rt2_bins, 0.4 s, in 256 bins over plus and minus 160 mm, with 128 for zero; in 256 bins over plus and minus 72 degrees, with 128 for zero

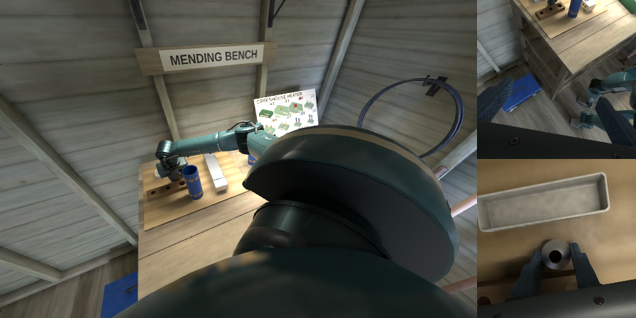R 581 -333 33, 28 -15 -95, -48 -88 0, 35. L 377 246 345, 16 -67 -73, -98 -20 -2, 110. Base. Head -57 41. Camera 75 -71 577, 41 -63 -66, -84 -54 0

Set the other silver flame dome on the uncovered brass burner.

0 119 121 182 128 128 125 196 128 128 128 128 128 128 0 128 128 128 128 128
